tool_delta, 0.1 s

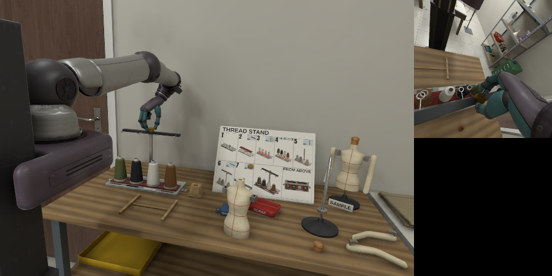R -237 250 1153, 0 100 0, -80 0 -60, 24, tips 15 27 124, 24 67 125, 7 65 126, -10 40 66, -21 39 59. Base. Camera 507, 1 24 97, 100 -5 0

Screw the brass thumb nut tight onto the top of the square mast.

R499500500500500516497t500499500i500496500m500500499r500500500l500500500 B500500500
